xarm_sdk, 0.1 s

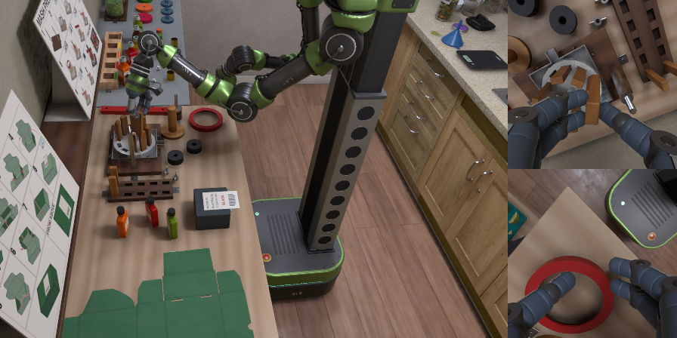R 340 -192 83, 0 0 -100, -76 64 0, 32, tips 0 -25 145, 12 24 146, -12 24 147. L 662 79 240, 5 -4 -100, 54 84 -1, 8, tips 0 13 145, 12 -12 146, -12 -12 147. Base. Camera 555 1306 1170, -17 -70 -69, -98 16 9
right.set_servo_cartesian([339.9, -192.3, 83.1, 179.8, 0.0, -130.1])
right.set_gripper_position(216)
right.move_thumb(0.0, -25.1, 145.4)
right.move_index(11.5, 24.1, 146.4)
right.move_middle(-11.5, 24.1, 146.8)
left.set_servo_cartesian([661.5, 79.5, 240.3, -179.4, 3.5, 147.4])
left.set_gripper_position(53)
left.move_thumb(0.0, 13.1, 144.6)
left.move_index(11.5, -12.1, 146.5)
left.move_middle(-11.5, -11.7, 146.5)
base.move(0.0, 0.0, 0.0)

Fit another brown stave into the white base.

right.set_servo_cartesian([339.8, -192.1, 83.2, 179.8, 0.0, -130.1])
right.set_gripper_position(214)
right.move_index(11.5, 24.2, 146.3)
right.move_middle(-11.5, 24.3, 146.7)
left.set_servo_cartesian([673.9, 48.3, 248.5, -179.3, 4.8, 138.0])
left.set_gripper_position(0)
left.move_thumb(0.0, 4.1, 141.4)
left.move_index(11.5, -4.1, 143.5)
left.move_middle(-11.5, -3.6, 142.7)
